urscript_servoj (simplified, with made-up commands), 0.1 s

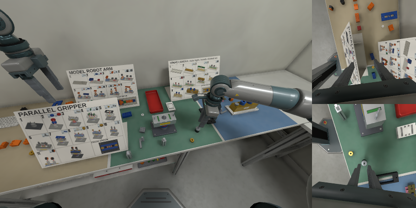R joints 78 53 -85 123 -98 90 -10, 496 -259 90, -1 0 -100, 99 -17 -1, 26. L joints 113 70 -93 111 -76 104 -36, 501 438 307, 0 0 -100, 98 21 0, 76. Torso joints 736. Base. Head 0 46. Camera 135 1 620, 69 0 -72, 0 -100 0
right: servoj([1.3647, 0.9306, -1.4825, 2.1534, -1.7140, 1.5751, -0.1824])
right: rq_move(204)
left: servoj([1.9639, 1.2218, -1.6181, 1.9287, -1.3318, 1.8197, -0.6235])
left: rq_move(104)
set_torso([0.736])
set_base([0.000, 0.000, 0.0000])
set_head([-0.0001, 0.8012])

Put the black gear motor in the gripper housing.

right: servoj([1.3029, 0.9233, -1.5090, 2.1325, -1.7884, 1.5283, -0.1909])
set_base([0.000, 0.000, 0.0004])
